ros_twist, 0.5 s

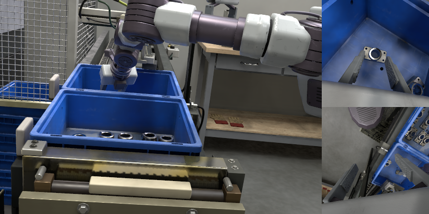R 445 29 1147, 0 0 -100, 0 100 0, 104. L 737 197 900, 61 -26 -74, -39 -92 1, 54. Camera -248 997 1238, 65 -70 -28, -71 -70 10

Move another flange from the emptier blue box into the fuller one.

right_twist: {linear: {x: 0.000, y: 0.000, z: 0.000}, angular: {x: 0.00, y: 0.00, z: 0.00}}
right_gripper: {position: 0.104}
left_twist: {linear: {x: 0.038, y: -0.017, z: -0.040}, angular: {x: -0.01, y: 0.02, z: 0.00}}
left_gripper: {position: 0.054}
